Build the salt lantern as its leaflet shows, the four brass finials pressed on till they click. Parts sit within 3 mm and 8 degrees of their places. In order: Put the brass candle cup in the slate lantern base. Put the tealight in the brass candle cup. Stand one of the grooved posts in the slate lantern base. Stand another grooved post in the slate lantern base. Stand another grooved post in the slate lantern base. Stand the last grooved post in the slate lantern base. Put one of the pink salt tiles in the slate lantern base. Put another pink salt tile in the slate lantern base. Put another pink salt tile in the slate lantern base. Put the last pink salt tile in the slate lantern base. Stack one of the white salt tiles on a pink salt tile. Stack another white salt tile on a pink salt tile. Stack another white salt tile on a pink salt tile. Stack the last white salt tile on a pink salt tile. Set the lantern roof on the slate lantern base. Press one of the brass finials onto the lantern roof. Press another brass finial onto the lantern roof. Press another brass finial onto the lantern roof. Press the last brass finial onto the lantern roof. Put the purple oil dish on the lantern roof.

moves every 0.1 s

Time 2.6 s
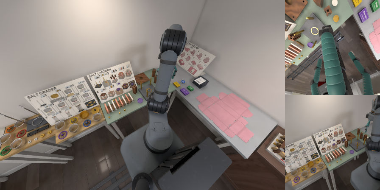C553 R543639404499600500585501553128e529547350

hold
B500496500
B500486500
B500472500
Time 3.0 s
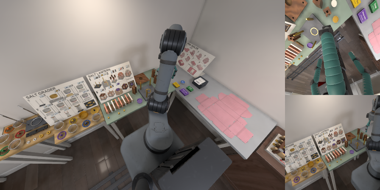C553 R544639404500600500585500553128e529547350

B499459501
B499449501
B500442501
B499438500
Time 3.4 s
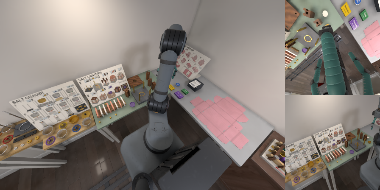C553 R543639404499600500585501553128e526547348

B499437500
B499440501
B499447501
B500457500
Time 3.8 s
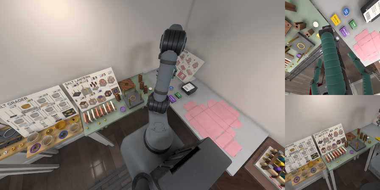C553 R543639404499600500585501553128e526547348

B500468500
B499484500
hold
hold
